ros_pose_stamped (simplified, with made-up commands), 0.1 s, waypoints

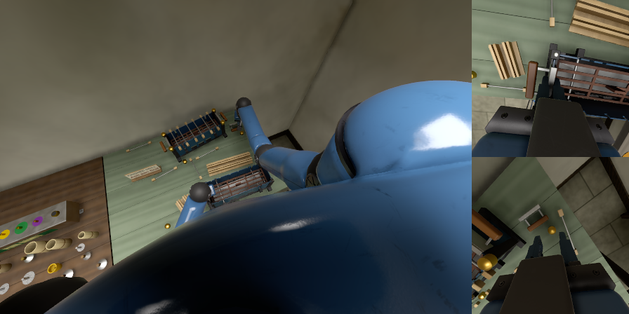R 638 -329 123, 23 -12 -97, -47 -88 0, 36. L 309 33 133, 21 -1 -98, -7 -100 0, 10. Base. Camera 86 -26 930, 39 -18 -90, -42 -91 0
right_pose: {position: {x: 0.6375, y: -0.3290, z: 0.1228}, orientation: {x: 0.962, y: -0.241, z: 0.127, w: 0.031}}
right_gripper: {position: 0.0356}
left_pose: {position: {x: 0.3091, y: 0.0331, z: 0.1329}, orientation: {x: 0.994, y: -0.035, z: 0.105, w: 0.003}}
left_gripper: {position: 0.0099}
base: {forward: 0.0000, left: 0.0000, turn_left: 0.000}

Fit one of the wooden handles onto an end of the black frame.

right_pose: {position: {x: 0.6384, y: -0.3300, z: 0.1225}, orientation: {x: 0.962, y: -0.244, z: 0.123, w: 0.029}}
left_pose: {position: {x: 0.3088, y: 0.0333, z: 0.1238}, orientation: {x: 0.994, y: -0.031, z: 0.105, w: 0.003}}
left_gripper: {position: 0.0004}
base: {forward: 0.0001, left: -0.0003, turn_left: 0.000}
